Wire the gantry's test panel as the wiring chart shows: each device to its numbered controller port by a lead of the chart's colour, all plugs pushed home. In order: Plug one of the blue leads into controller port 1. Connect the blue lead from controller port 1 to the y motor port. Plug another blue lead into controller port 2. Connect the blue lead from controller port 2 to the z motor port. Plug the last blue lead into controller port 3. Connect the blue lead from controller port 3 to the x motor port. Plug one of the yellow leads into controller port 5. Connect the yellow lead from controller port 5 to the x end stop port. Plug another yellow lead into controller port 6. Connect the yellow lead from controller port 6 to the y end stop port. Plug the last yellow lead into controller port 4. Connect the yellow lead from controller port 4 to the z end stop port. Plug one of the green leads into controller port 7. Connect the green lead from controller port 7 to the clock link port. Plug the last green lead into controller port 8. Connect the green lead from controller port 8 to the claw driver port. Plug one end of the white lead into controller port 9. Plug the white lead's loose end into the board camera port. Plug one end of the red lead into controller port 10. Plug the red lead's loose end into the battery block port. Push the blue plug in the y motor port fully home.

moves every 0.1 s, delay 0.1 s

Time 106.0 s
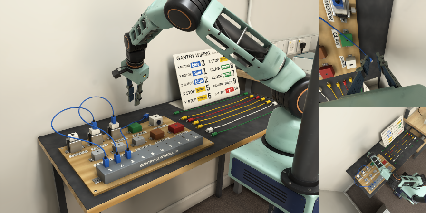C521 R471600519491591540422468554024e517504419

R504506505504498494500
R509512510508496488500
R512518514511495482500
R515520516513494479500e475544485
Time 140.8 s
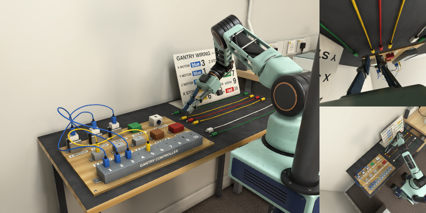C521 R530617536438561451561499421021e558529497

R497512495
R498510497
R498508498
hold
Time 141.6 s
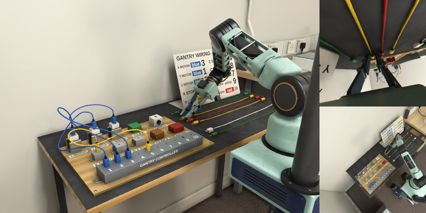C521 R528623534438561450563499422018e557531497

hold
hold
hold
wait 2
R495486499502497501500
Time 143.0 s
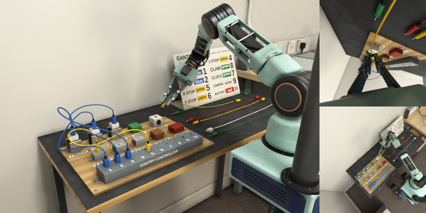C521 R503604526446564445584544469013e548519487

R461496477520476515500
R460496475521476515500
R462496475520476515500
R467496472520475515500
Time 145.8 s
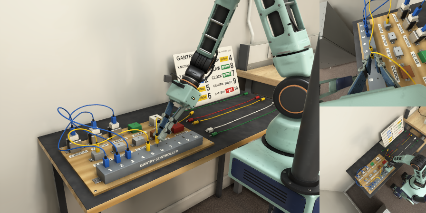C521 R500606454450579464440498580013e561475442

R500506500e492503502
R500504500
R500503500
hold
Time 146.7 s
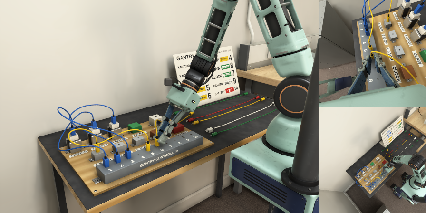C521 R500609454450578464440498580013e558477443

R500511501
hold
hold
R500503500
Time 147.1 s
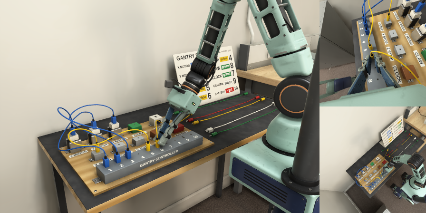C521 R500610454449578463440498580013e557478445

R500500500501500498510
R500500500501500499508
hold
hold
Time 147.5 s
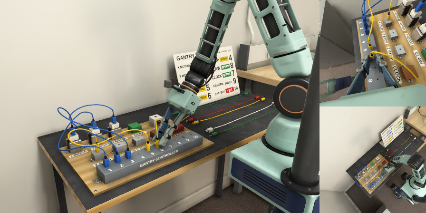C521 R500610454450579464440499580023e557477444

R501498501
R506491505
R512484511
R517479521503500498500
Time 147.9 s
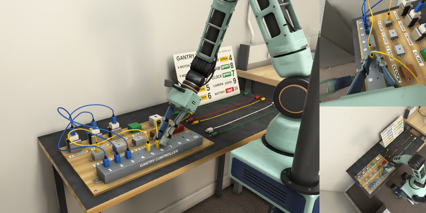C521 R501609455450579464440498580021e559477443

R519479529506499496500
R520483539510500493500
R520487548514500491500
R520490552516500489500
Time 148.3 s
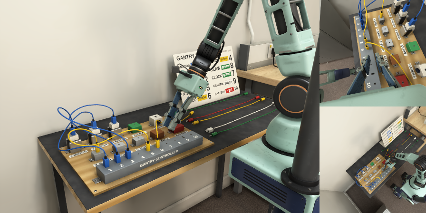C521 R509600467455585472439494579021e567472438

R519492553516500488500
R519495553516500488500
R520498554517500488500
R520501554518500488500
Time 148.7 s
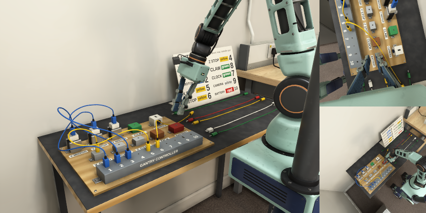C521 R517597491469595493438485577021e569472437

R519503554518500488500e482506503
R518505552517500489500e478508504
R518506550516500489500
R516505544514500490500
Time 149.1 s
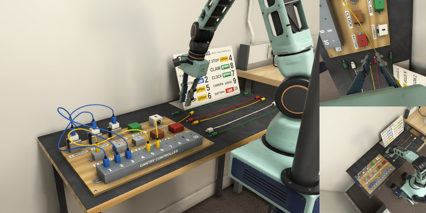C521 R525598514485597518434477571021e562474438

R512504534512500492500
R506502518507500496500
R502501506
hold
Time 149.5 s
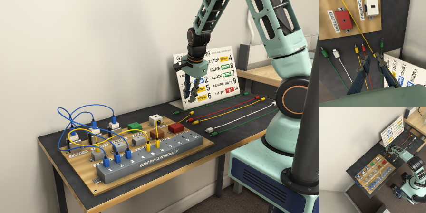C521 R530599529495594533431473567021e555477441

hold
R500507504505498493500
R501513508509497485500
R501518511512495479500
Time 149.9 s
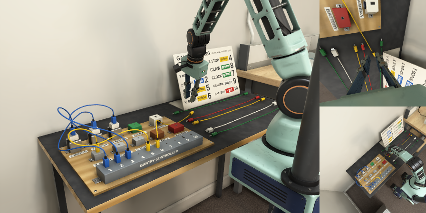C521 R531600530499593536429473566021e552478440

R503521514514494475500
R502523514516493474500e420564466
R501523512516493475500
R501520509514495478500
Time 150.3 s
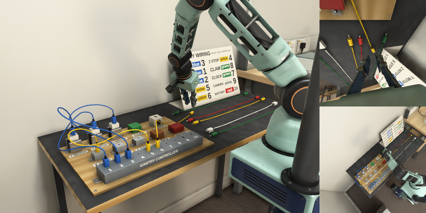C521 R532609535524580555417487555021e524497430

R500518506511496483500
R500511502506497490500
hold
hold
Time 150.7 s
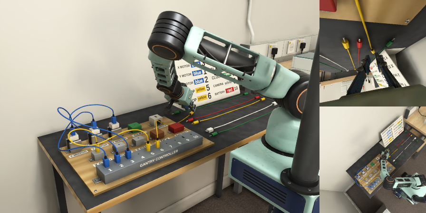C521 R532616538538562568412500548021e506522418

hold
R500506504500499500500
R501511507500498500500
R502513508500498500500
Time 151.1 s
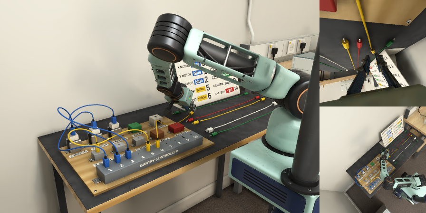C521 R532617538537562569412500547021e506523419

R502512506
R501511503500499500500
R501508502
R501504501
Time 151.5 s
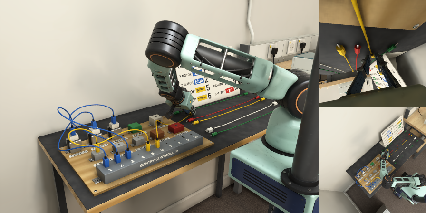C521 R532623541536562570411500546021e504527422

R501503501500500500500
R501503501500500500490
R501503501500500500490
R501503501500500500490
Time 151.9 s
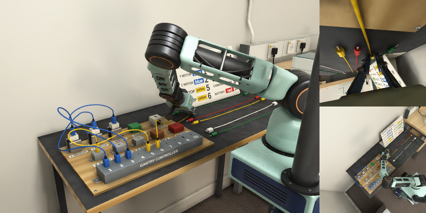C521 R532623541536561570411500545021e504528422

R501502500499500500492
R500502500499500500493
R501502500500500500493
R501502500500500500494
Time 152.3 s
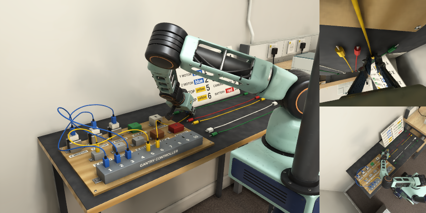C521 R533623541536562570411500545013e504528422

hold
hold
hold
hold
R496485496496501503500
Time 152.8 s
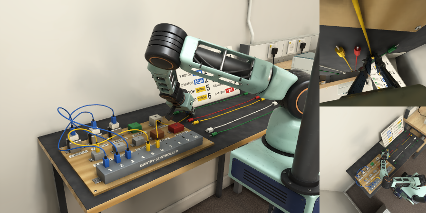C521 R533623541536561571411500545013e504529421

R492467491492503507500
R489453486488504511500e541425511
R485451483485505513500e552426513
R480448477481506516500e563429516
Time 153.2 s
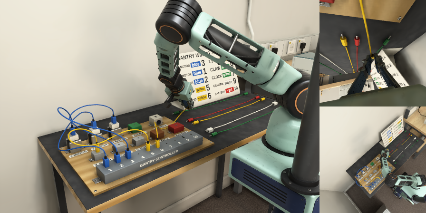C521 R529611538531571563412497548013e514508424

R478447473478507518500e566441516
R474449468477507520500e562455515
R471454465476506520500e550470513
R469462464477506520500e535482512
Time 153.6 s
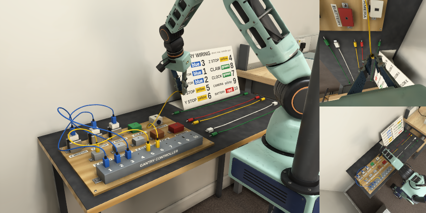C521 R520589526515593535419491558013e541483431

R467469462476507520500
R466476460476507520500
R466482459476506520500
R466489459476506520500
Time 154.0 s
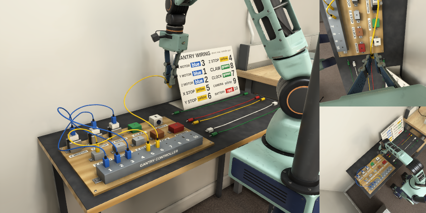C521 R506575509489599500428492569013e553477435

R465496459477507520500
R463503457479506519500e500502506
R462509456483505515500e495503502
R460517455488503510500e492503498
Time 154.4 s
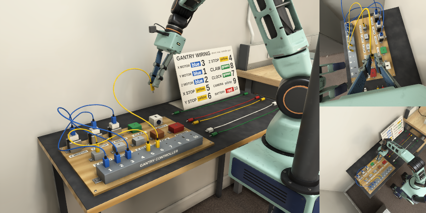C521 R492572491461587471437498578013e555477439

R461524457494502505500e489503494
R463532461498501502500e483506494
R466540465e478510497
R473546474e475515502
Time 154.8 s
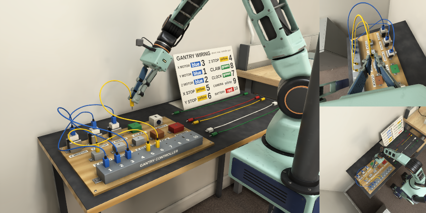C521 R475582472452580462440502580013e550479437

R481547483e474518506
R487541489e478517508
R494530495e485512507
R499516499e491507504
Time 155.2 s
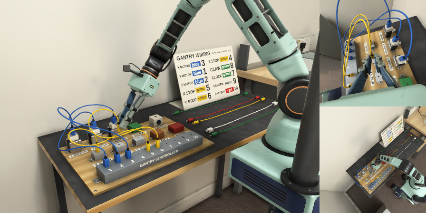C521 R466602463452579462439502580013e539486439

R500507500
hold
R500500499
hold
